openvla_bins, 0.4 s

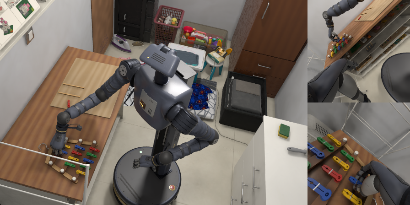R -543 291 1790, -10 63 77, -26 73 -63, 10, tips 14 32 125, 22 57 124, 3 57 124, -11 45 112, -21 39 60. L -50 380 1787, -11 66 75, 93 33 -15, 96, tips 15 12 123, 21 -106 124, 4 -106 125, -13 -107 122, -28 -104 102. Base. Camera 1622, 11 -66 -74

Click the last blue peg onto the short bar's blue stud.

128 128 128 128 128 128 44 135 118 129 127 134 129 128 134 129 128 129 128 128 128 128 128 128 128 128 128 128 255 128 128 128 128 128 128 128 128 128 128 128 128 128 128 128 128 128 128
